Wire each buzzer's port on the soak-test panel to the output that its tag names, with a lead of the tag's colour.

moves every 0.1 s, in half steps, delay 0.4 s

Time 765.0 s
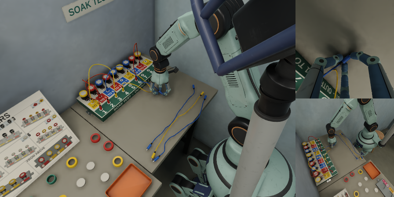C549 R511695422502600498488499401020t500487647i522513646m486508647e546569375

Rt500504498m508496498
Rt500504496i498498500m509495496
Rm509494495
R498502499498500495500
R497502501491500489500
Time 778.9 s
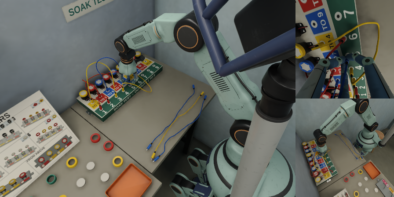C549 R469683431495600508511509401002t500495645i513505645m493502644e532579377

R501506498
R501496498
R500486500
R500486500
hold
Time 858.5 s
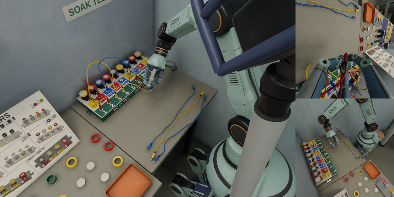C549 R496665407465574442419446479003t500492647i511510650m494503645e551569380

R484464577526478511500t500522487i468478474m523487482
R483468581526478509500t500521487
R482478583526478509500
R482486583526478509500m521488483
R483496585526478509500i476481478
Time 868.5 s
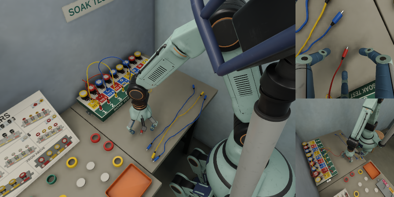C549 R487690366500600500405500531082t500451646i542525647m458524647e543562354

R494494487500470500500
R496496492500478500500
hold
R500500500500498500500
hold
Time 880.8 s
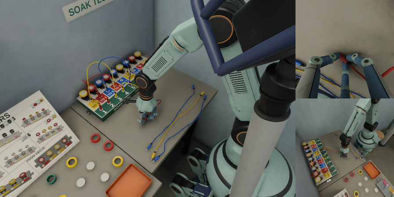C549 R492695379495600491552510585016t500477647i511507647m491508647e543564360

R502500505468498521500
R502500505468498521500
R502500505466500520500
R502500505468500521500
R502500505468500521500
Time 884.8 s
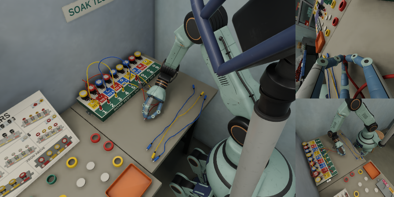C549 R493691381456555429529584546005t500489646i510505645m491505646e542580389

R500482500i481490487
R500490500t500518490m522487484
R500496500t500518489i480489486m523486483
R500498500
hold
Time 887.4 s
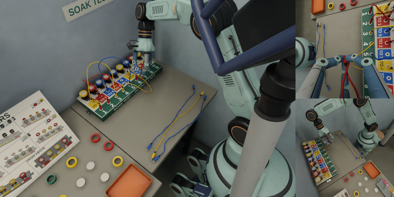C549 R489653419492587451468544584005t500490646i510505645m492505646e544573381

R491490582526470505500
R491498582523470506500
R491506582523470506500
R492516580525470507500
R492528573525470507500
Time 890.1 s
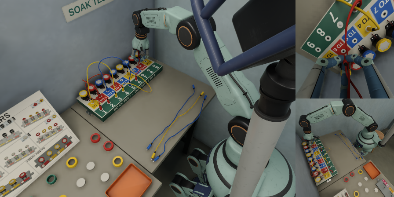C549 R483678470488599504410488541005t500490646i510505645m492506646e537591396

R500516500
R500516500
R501518498
R500522500
R500524500
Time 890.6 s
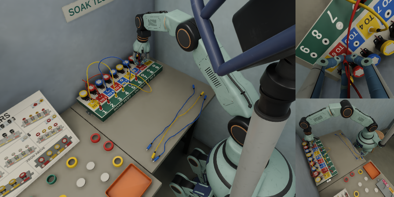C549 R483684470485599499410487542005t500490646i510505645m492506646e537595400

R499526497
hold
hold
R499524497501500498500
R499524496503500499500
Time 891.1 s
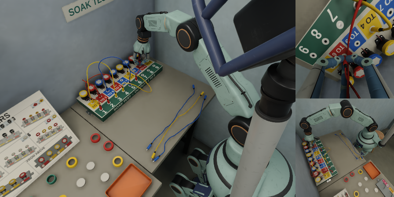C549 R483684470485599500410486542004t500490645i509506644m491506646e537596400

R499524496502500501500
R499524496502500501500
hold
hold
hold
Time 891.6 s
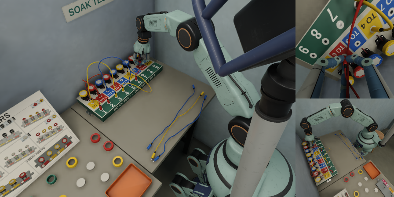C549 R483684470484599502410485541004t500491645i509506644m491506646e537595399

R497526497497498497500
hold
R497526497497500497500
R497528497495500496500
hold
hold
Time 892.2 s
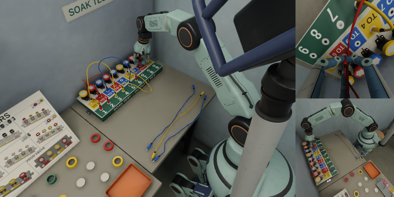C549 R483684470484599503410484541004t500491645i508506644m491506646e538594399

R498526495499500497500
hold
hold
R499528497494500498500
R499528497491500497500
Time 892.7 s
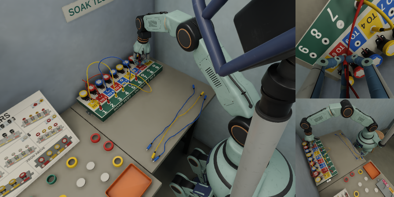C549 R483685470485599501410486541004t500491645i508506643m491506646e537595400

R496528499489500496500
R497528497491500497500
hold
hold
R497516497
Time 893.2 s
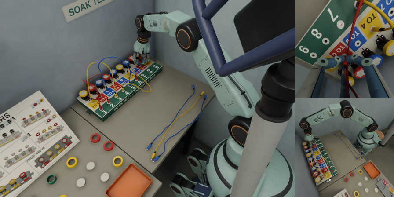C549 R483685470486599499410487541004t500491645i508506643m490506646e537597401

R499510497
R499500497
R501488498
R501484498
R500482500
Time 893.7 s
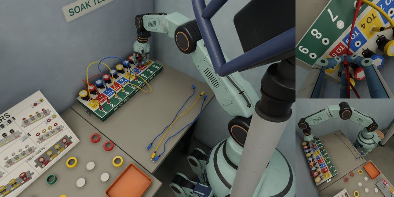C549 R483685470486599496410489542004t500490645i509506644m491506646e536599402

R501488498
hold
hold
R499502497509500499500
R499502497516500495500
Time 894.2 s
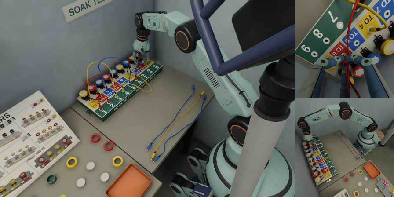C549 R483683470487599495410490542005t500490646i509505644m491505646e537599402

R498504495518500496500
R498510495518500498500
R499514497511500498500
R500516500
R500518500
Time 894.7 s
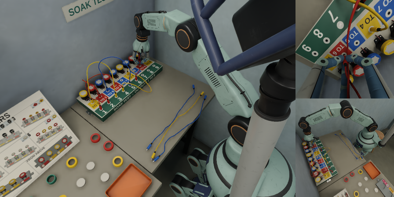C549 R483682470488599501410489541005t500490646i509505644m491505646e536595399

R500522500
R498524499
R498524499
hold
R498518499
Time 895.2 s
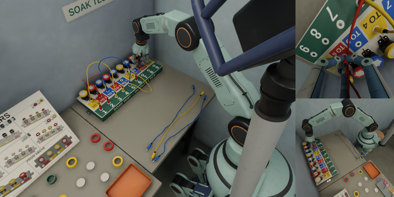C549 R483685470490599510409487540005t500490646i509505644m491506646e536592396

hold
hold
R500512500
R500506500500500500500
R500502500
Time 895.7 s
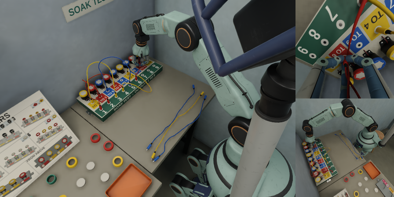C549 R483686470490599510409487540005t500490646i509505644m491506646e536593397

R501498498
hold
R500498500
hold
hold
Rt500493498i505503499m494503499
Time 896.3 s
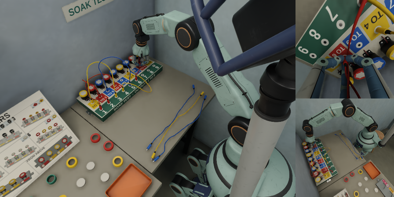C549 R483686470490599510409487540005t500490646i509505644m491506646e536592396

hold
Rt500493498i505503499
Rt500491499i505504499m495504499
Rt500489502i508505501m493504500
Ri507505503m491505502
Rt500495503i505503503
hold
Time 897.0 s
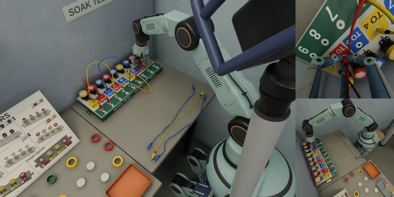C549 R483686470490599510409487540015t500484644i513507643m487508645e536592396

hold
Ri500500501
Rt500501501
hold
R500500500
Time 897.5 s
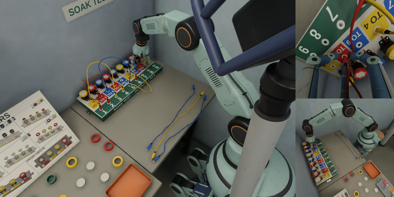C549 R483685470490599510409487540036t500474647i521512646m477513647e536592396

R501494498497500497500
R501484496494500494500t500499499
R504470495492500491500
R506462494491500490500
R504468493491500490500
R504480495492500491500
R501490496496500494500
hold
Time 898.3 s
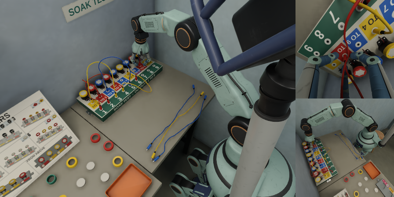C549 R484682469494600506409492540036t500474647i521512647m477513647e536593397

hold
hold
hold
hold
R502498501
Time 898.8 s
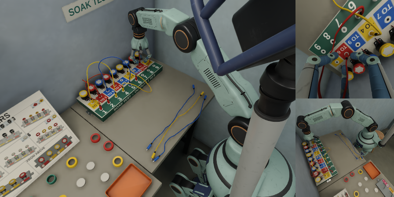C549 R485676467500600501409500541036t500473646i521512647m477513647e535595398

R500494500
R500490500
R501488498
R503488499
R501488498
R501490498
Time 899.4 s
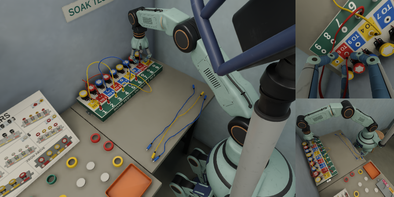C549 R485676467500600501409500541036t500473646i521512647m477513647e535595398

R501490498
R503488499
R503488499
R501488498
R501490498
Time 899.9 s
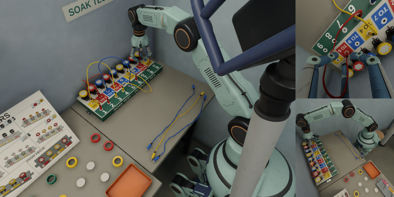C549 R485673467500600501409500541036t500473646i521512647m477513647e535593397

R501490498
R501488498
R501488498
R503488499
R503490499
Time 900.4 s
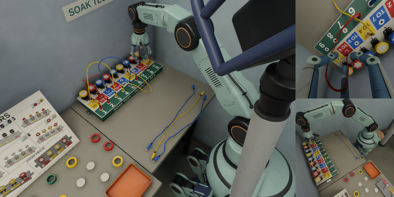C549 R486670466500600501409500541036t500473646i521512647m477513647e536592396

R501490498
R501490498
R501488498
R501488498
R501488498
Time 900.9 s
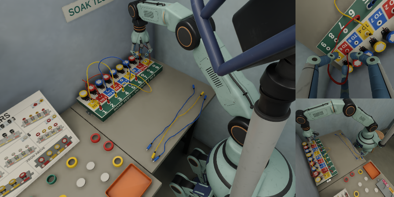C549 R486666466500600501409500541036t500473646i521512647m477513647e536591395

R503490499
R503490499
R501488498
R501488498
R501490498
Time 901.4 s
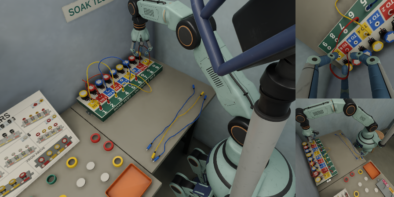C549 R486663466500600501409500541036t500473646i521512647m477513647e537590395

R500488500
R500488500
R503490499
R503490499
R501488498
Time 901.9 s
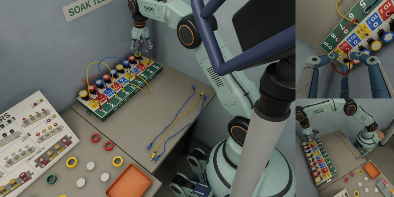C549 R486660465500600501409500541036t500473646i521512647m477513647e537589394

R501488498
R501488498
R503488499
R503488499
R501488498
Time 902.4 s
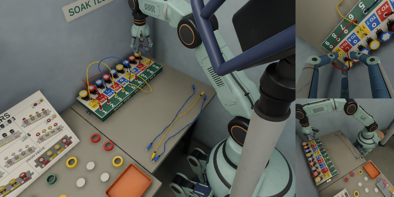C549 R487657465500600501409500541036t500473646i521512647m477513647e538588394

R501488498
R501490498
R501490498
R501488498
R501488498
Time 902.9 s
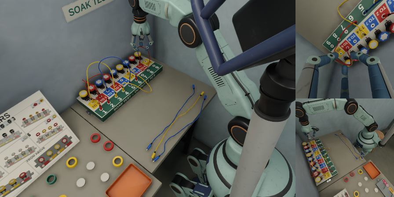C549 R487654464500600501409500541036t500473646i521512647m477514647e538587393

R503488499
R503490499
R501490498
R501490498
R501488498
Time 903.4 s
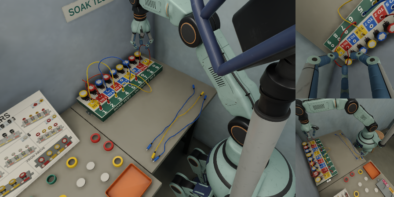C549 R487651464500600501409500541036t500473646i521512647m477514647e538586393

R503488499
R503488499
R501488498
R501488498
R501488498
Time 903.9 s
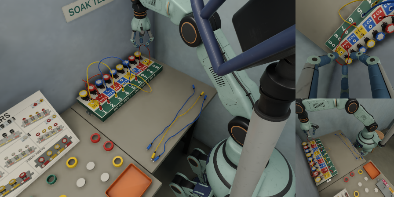C549 R488648463500600501409500541036t500473646i521512647m477514647e539586392

R501490498
R501490498
R503488499
R503488499
R501488498
